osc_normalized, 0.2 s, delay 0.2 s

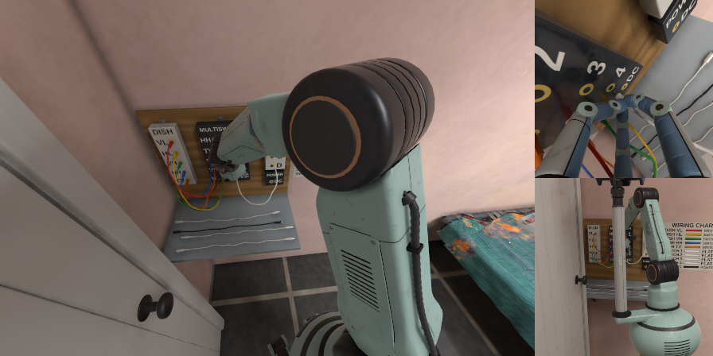R 579 67 1072, 57 -19 -80, -76 24 -60, 0, tips 0 -3 143, 9 2 146, -9 3 145. Base. Head -25 43. Camera 47 175 1544, 66 -30 -69, -42 -91 0

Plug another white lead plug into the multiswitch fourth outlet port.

[0.031, -0.007, 0.000, 0.016, 0.008, -0.033, 0.49, 0.000, 0.000, 0.000, 0.000, 0.000, 0.000, 0.000, 0.000, 0.000, 0.000, 0.000, 0.000, 0.000, 0.000]
